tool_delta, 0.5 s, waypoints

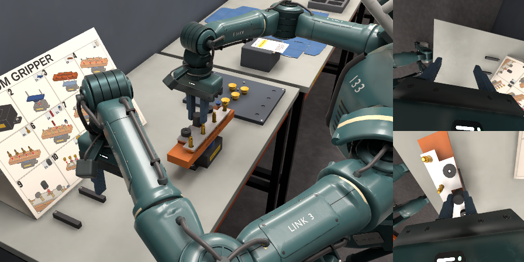R 3 593 854, 0 100 0, -84 0 54, 24. L -134 527 517, -2 100 -1, -88 -1 48, 76. Base. Camera 699, 0 60 80, 100 0 0

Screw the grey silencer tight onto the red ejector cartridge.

R500500500500500498515 L500500500 B500500500
